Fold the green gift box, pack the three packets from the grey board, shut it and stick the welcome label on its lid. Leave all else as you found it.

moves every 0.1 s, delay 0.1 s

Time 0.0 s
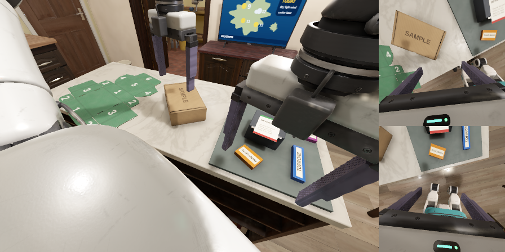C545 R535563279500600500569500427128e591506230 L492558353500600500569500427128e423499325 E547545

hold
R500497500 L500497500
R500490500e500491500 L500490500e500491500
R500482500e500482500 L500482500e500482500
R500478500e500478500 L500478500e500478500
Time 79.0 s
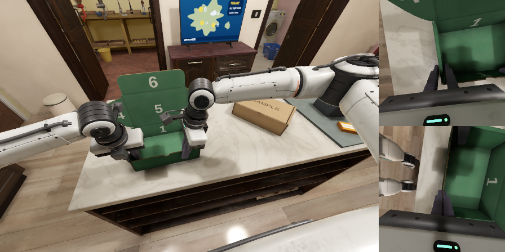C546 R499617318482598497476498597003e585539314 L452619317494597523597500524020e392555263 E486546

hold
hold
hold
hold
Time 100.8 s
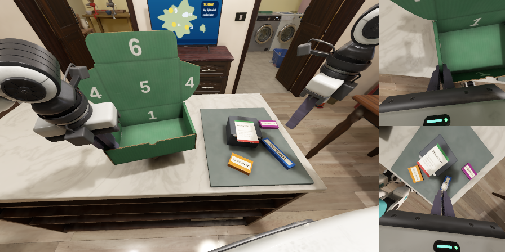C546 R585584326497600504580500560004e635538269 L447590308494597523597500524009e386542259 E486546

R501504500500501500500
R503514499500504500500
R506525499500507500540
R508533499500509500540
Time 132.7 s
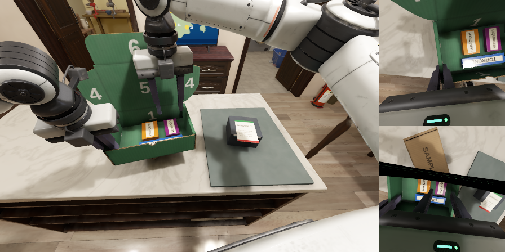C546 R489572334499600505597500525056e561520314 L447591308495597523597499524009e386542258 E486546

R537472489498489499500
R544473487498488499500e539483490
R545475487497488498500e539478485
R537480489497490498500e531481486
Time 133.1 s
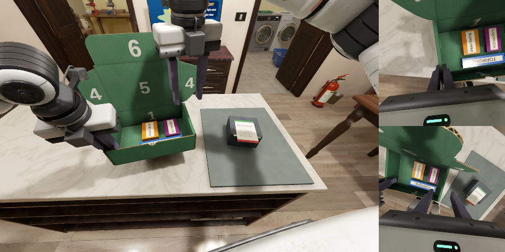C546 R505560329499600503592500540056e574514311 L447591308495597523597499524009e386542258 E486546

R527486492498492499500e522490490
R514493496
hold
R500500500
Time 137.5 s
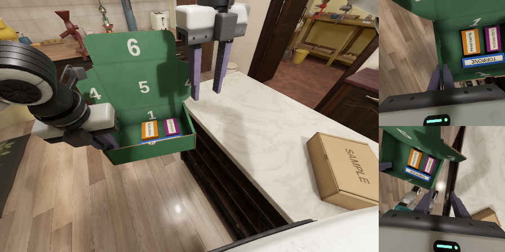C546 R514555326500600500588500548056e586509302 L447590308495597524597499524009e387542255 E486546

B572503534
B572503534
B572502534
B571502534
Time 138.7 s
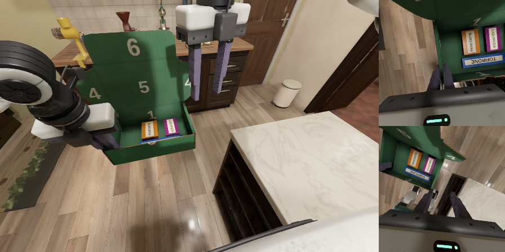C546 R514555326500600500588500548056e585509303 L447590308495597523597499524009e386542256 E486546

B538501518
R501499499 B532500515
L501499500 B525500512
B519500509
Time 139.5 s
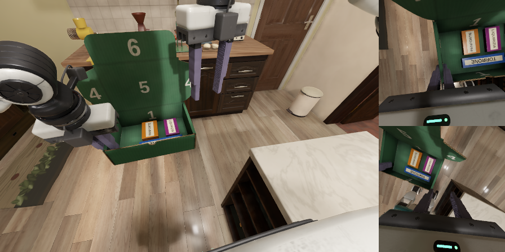C546 R515555326500600500588500548056e584509306 L447590308495597523597499524009e385542257 E486546

B500500488
B500500482
B499500477
B499500472
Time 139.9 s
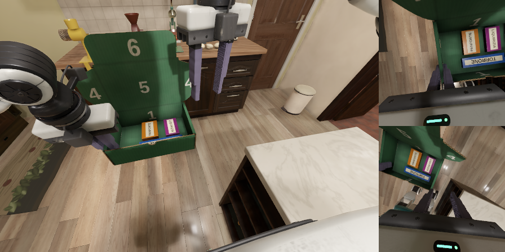C546 R515555326500600500588500548056e583509307 L447590308495597524597499524009e385542256 E486546

B499500467
R501500500 L501499501 B500500462
B499500457
B499500452
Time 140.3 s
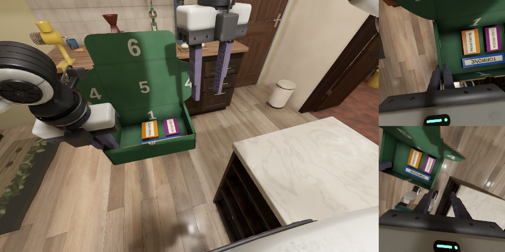C546 R515555326500600500588500548056e582509308 L447590308495597524597499524009e385542256 E486546

B499500447
L501498500 B499500443
B498500439
B498500435
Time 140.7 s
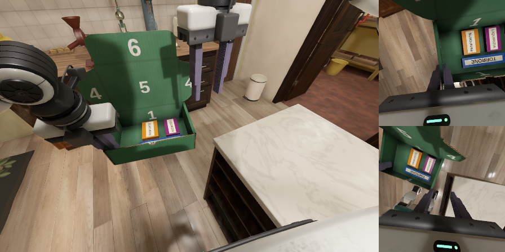C546 R515555326500600500588500548056e582509308 L447590308495597523597499524009e385542255 E486546

L501499500502500499500 B498500432
B498500429
L501499500 B498500426
R501500500 B498501423
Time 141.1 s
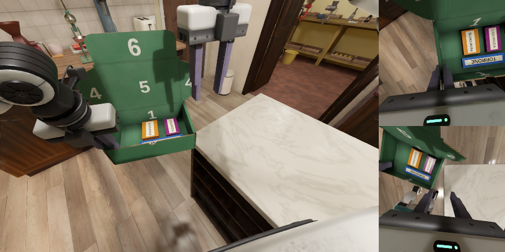C546 R515555326500600500588500548056e581509309 L447590308495597524597499524009e384542254 E486546

B498501421
B498500419
B498500417
B498500416
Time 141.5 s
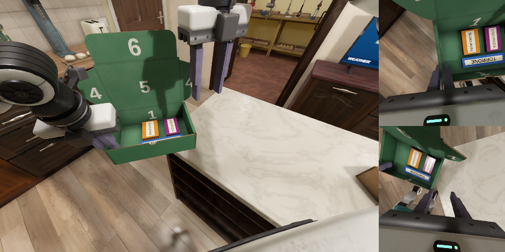C546 R515555326500600500588500548056e581509309 L447590308495597524597499524009e384542254 E486546

B498500415
B498500414
B498500414
B498500415
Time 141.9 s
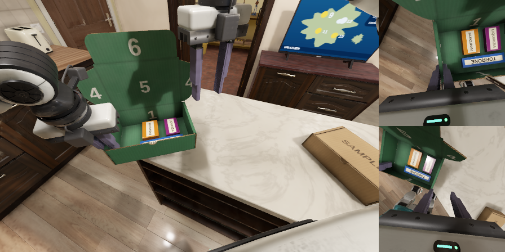C546 R515555326500600500588500548056e581509309 L447590308495597524597499524009e384542254 E486546

B498500416
B498500416
B498500417
B497500419
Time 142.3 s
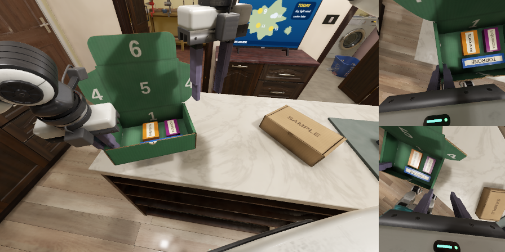C546 R515555326500600500588500548056e581509309 L447590308495597524597499524009e384542254 E486546

B497500422
B498501424
B499501426
B499500429
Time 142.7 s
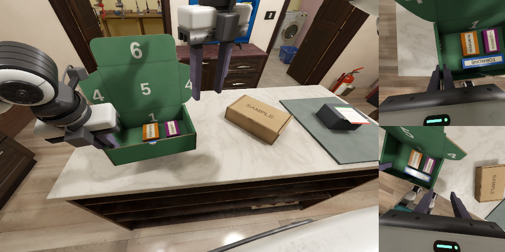C546 R515555326500600500588500548056e582509309 L447590308495597524597499524009e384542255 E486546

B498500433
B498500436
B498500440
B499500444
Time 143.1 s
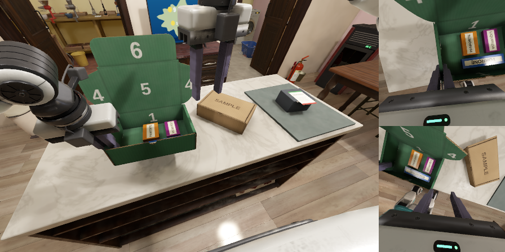C546 R515555326500600500588500548056e582509308 L447590308495597524597499524009e385542255 E486546

L500499500 B499500448
B499500453
R499499499 B499500458
B499500463
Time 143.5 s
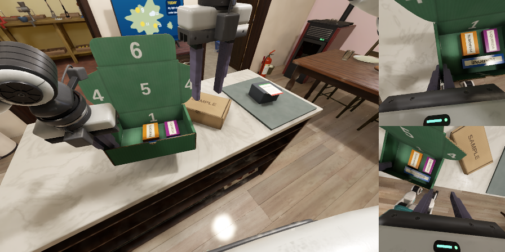C546 R515555326500600500588500548056e583509308 L447590308495597524597499524009e385542256 E486546

R499500500 L500499500 B499500468
B499500473
B499500478
L500499500 B500500484
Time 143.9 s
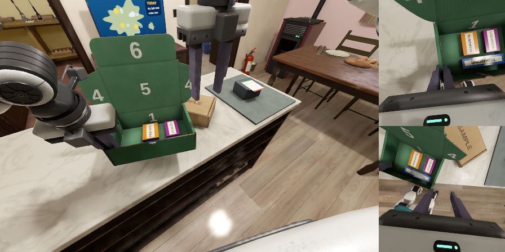C546 R515555326500600500588500548056e583509307 L447590308495597524597499524009e385542257 E486546

R499500500 B500500490
R499500500 L499499500 B500500495
hold
hold
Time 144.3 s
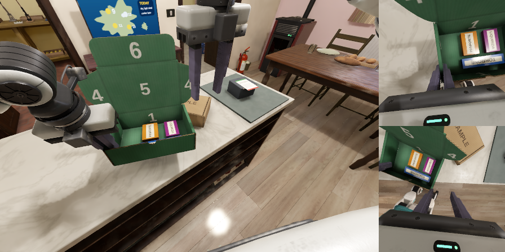C546 R515555326500600500588500548056e584509306 L447590308495597524597499524009e385542258 E486546

L501499500
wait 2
L491502505502500499500
L483505510504500500500
L482508510504499500500
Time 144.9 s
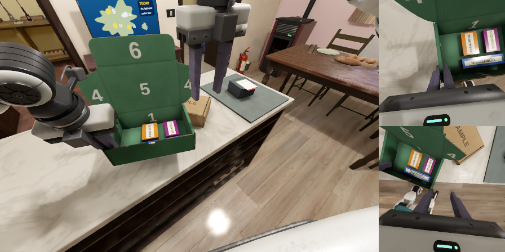C546 R515555326500600500588500548056e584509307 L445591309495597525597499524009e384543257 E486546

L487512508504500500500
L491520506503500499500
L494529503
L497535501
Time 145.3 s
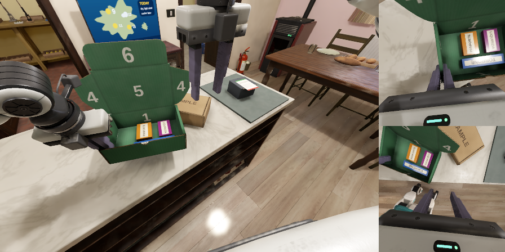C546 R515555326500600500588500548056e584509307 L439597312494596529597499524009e381546252 E486546

L500537501
L501531500
L501522500
L501513500
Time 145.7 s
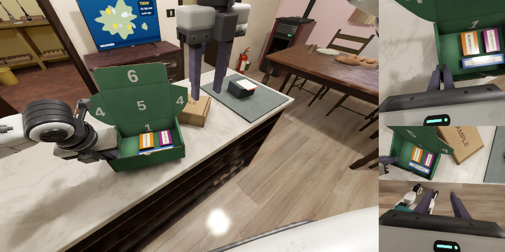C546 R515555326500600500588500548056e584509306 L438612313494596529597499524009e381553250 E486546

L501508500e500499499
L500506500e500498499
L500506500500500500526e500503499
Le500503499
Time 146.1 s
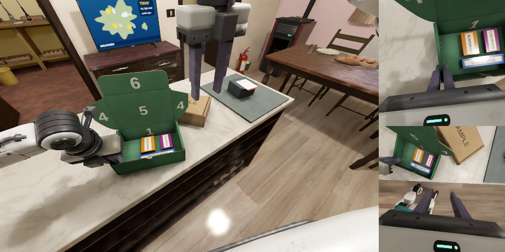C546 R515555326500600500588500548056e584509306 L438617313494596529597499524009e381554250 E486546

hold
L500502500
hold
hold
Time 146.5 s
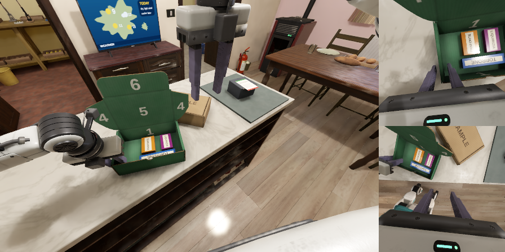C546 R515555326500600500588500548056e584509306 L438618313494595529597499524035e381555250 E486546

L501487496
L501474492
L498468492
L494469494500502500500
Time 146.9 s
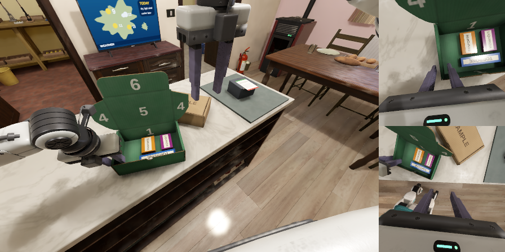C546 R515555326500600500588500548056e584509307 L439613311494596529597499524035e381553249 E486546

L489475498498508501500
L485482501495514503500
L480487504494517503500
L477488506495518503500
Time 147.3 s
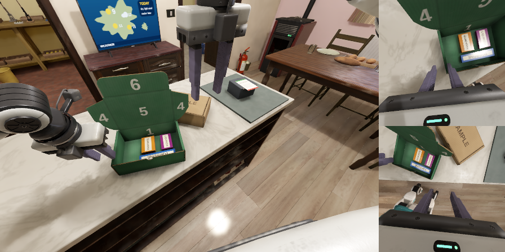C546 R515555326500600500588500548056e584509307 L434602310495596527599501513035e378548247 E486546

L475489507495518503500
R500500501500499500479 L476489507495518504500
R500503505500495499500e498497499 L478487508495518504500
R499506510499491499500e495495499 L481485508495517503500
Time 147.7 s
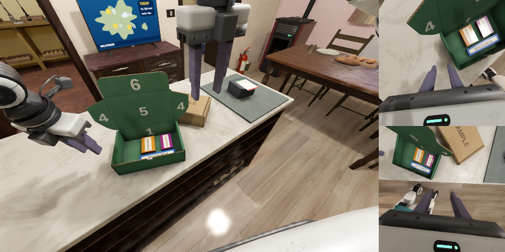C546 R515555327500600500587500549056e584509307 L424597313497598520599506486035e377545244 E486546

R498509515499486498500e492500502 L486483509495517503500
R498511519499482498500e489506506 L491480511495518504500
R498512520499481498500e488508507 L496477512495518504500
R499512520499481498500e488507506 L498475512495517503500
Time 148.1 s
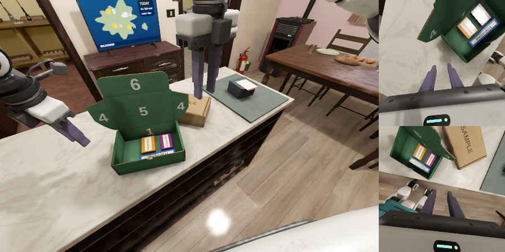C546 R514558333503600499576499565035e580509308 L418589317497599513591508460035e379541248 E486546

R498512520499481497500 L499475512495517503500e513481518
R498511520499481497500 L499475512495518504500e514474516
R497511520499481498500 L499476513495518504500e515470514
R496510519499481498500 L499477513495517503500e517469513
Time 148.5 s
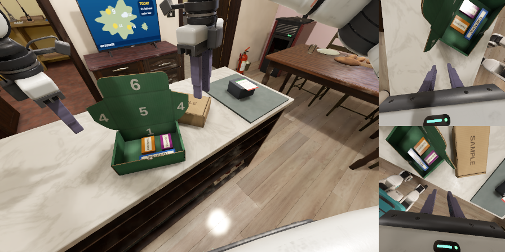C546 R513563341507600498554498584035e574512310 L417578322495600506577508436035e384533256 E486546

R493508518499481498500 L501479514495517503500e519473514
R490506516500481498500 L504483516495518503500e523478517
R487503515500481498500 L508489519496518503500e526481519
R485501514499481497500 L510493521496517503500e529488522
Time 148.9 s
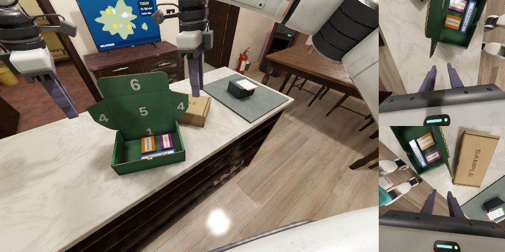C546 R510567349511599498528499596035e566515312 L418569328491600499557504418035e393521262 E486546

R482500512499481497500 L512495523496517504500e532494523
R480499511499481498500 L513498523496517504500e534497523
R480499511499481498500 L511499518496514503500
R480499511500482498500 L508499513497510502500
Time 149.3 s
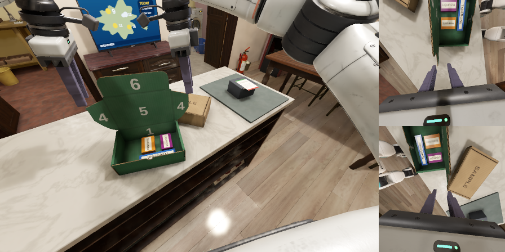C546 R503567355515599500500501600035e552515311 L423567338486599495534500406035e407517272 E486546

R483499509500485498500 L503499507499506501500
R489501507500489499500 L501502502
R496512504 L498513499
R502524502500498500481 L496525499500500500481
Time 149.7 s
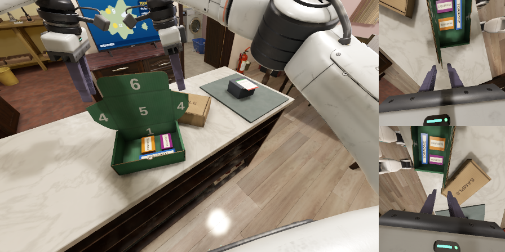C546 R496567359517598502477502597035e540517309 L425567341483598494524498403035e413517276 E486546

R506531502 L495531499
R505529501 L495529499
R503518500 L497518499
L499506499
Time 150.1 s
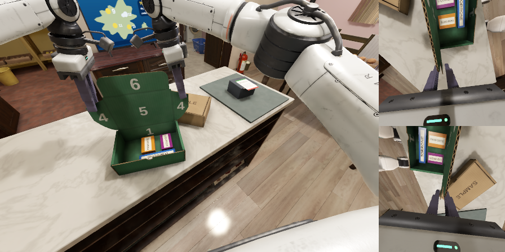C546 R497579359517598502475502597016e545522312 L423578341483598494524498403016e408523275 E486546

hold
R500499500501500500484 L500499500501500500484
L500500500
hold
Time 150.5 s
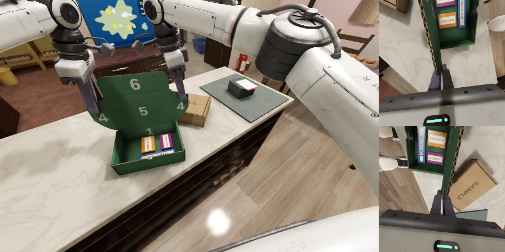C546 R498580359517598503475502597002e545523312 L422580340483598494524498403002e407524275 E486546

hold
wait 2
R501500494502508500500e508495500 L502500494501492500500
R502500489503515501500e514493501 L503500489503484500500
R502500488504518502500 L504500487504481500500e487496490
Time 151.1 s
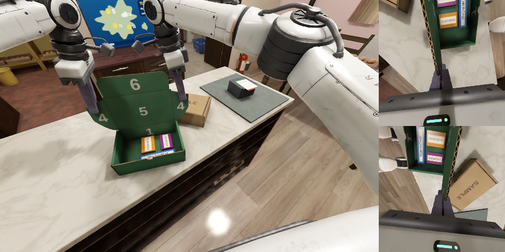C546 R498580358517598503480500598002e547522312 L423580339483598495529500404002e406524274 E486546

R501500488504518502500 L504500488504481500500
R501501489503519502500 L505501489504481500500
R500501489503519502500 L505501490503481499500
R499501490503519502500 L505501491503481499500
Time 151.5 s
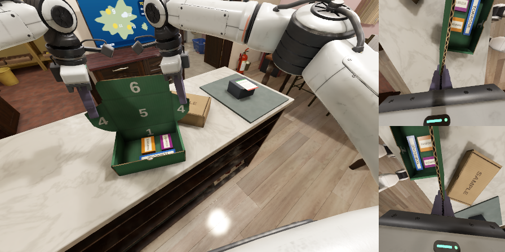C546 R498581353516599505507494600002e553521313 L424581334483599497554507416002e401523270 E486546

R499501490502519503500 L506501492504481499500
R498502490502519503500 L506502492504481498500
R498502490503519503500 L507502492504481498500
R498502490503519504500 L507502493504481498500e494498494
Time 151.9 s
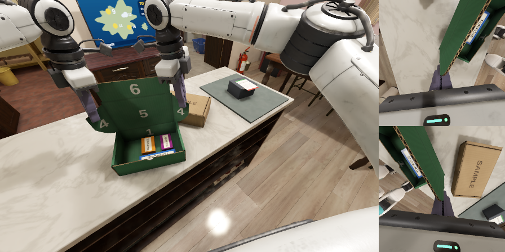C546 R498581349513599505535490593002e557521314 L427581331485599498575510435002e398524268 E486546

R497502491502519504500 L507502493504481498500e494496493
R496502491502519504500e507496499 L507502494504481497500e494499494
R496502492502519504500 L507502495504482497500
R496502492502519505500 L508502495504482497500
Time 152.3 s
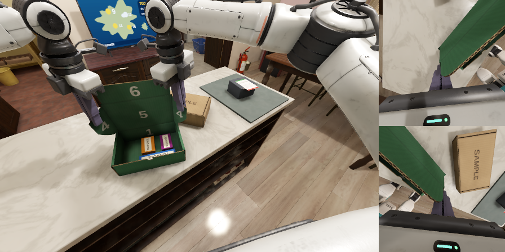C546 R497582345510599506560489579002e560520314 L430582328488599501591511460002e395523265 E486546

R496502492503518505500 L508502495505481497500
R495502493503518505500 L508502496505481496500
R495502493502519505500 L508502496504482496500
R495503494502519506500 L508503497504482496500
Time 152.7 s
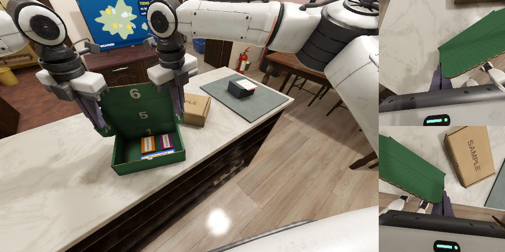C546 R495583342505600508580491560002e564519314 L433583326492600505599509487002e393524263 E486546

R495503494502518506500 L508503497505482496500
R495503494503518506500e508497499 L508503497505482496500
R495504493504517507500e510495498 L508504497507483496500
R496506493507515507500e512497498 L507506495509485497500
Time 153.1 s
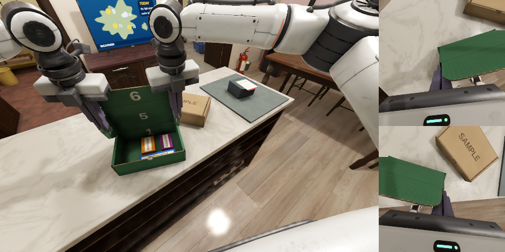C546 R493584339499599511594497535002e567519313 L436584324495599511599503514002e390525261 E486546

R498508491509512507500 L506508493511488498500
R500511490513507506500 L505511491514494501500e487502484
R503514489516502505500 L503514489516498503500e486502482
R503515489517500504500 L503515488517499504500e488506485
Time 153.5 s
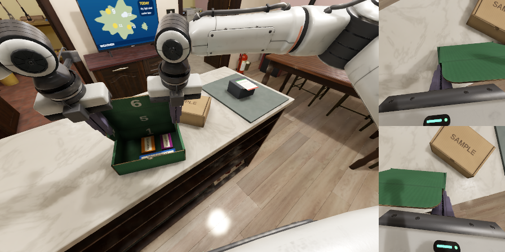C546 R492588335492596527598503519002e572518312 L439588322494596528595497531002e385526255 E486546

R503516489518500504500 L502516489517500504500
R503517490518501505500 L502518490517500504500
R502516492516501505523 L502516491516500504500
R501509495510500503500 L502510495510500502500
